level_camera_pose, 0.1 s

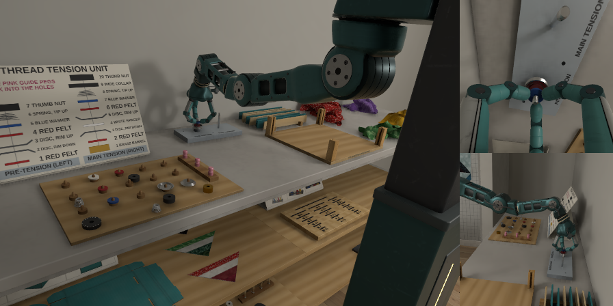R -91 377 1215, -3 100 0, 33 1 -95, 20, tips 0 -19 136, 16 9 136, -15 9 136. Base. Camera 431, 3 37 93, 100 -9 0
R477594554497600500533501405020t500500500i500500500m500500500 B500500500

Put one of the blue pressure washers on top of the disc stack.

R477596554497600500533501405005t500504498i497495498m503496497
